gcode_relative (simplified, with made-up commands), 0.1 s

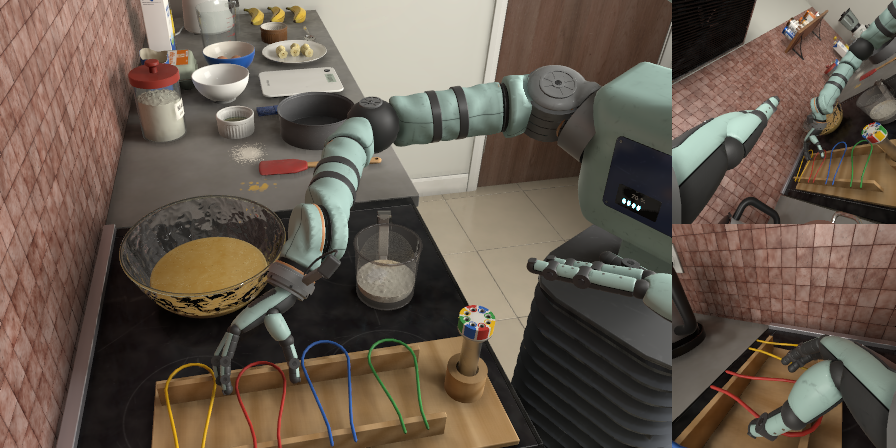R 710 -165 72, 32 64 -70, 90 -45 0, 70, tips 13 -2 104, 17 81 105, 3 81 105. L 538 139 287, 15 -45 -88, -28 84 -47, 24, tips 47 -87 62, 22 -118 85, 3 -130 85. Base. Camera 927 267 657, -49 -64 -59, -79 61 0

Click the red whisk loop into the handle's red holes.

T1 G91 G1 X2.2 Y2.1 Z-7.8 A0.0 B0.0 C0.0 S69.9
T2 G91 G1 X0.0 Y0.0 Z0.0 A0.0 B0.0 C0.0 S23.9
